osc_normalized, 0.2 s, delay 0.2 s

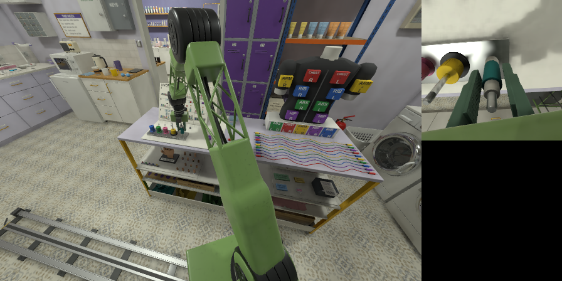R 850 149 914, 0 0 -100, -31 -95 0, 33. Base. Head -16 40. Camera 22 172 1495, 74 -21 -64, -27 -96 0

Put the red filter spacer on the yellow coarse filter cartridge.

[0.002, 0.000, 0.229, 0.000, 0.000, 0.000, 0.36, 0.000, 0.000, 0.000, 0.000, 0.000]
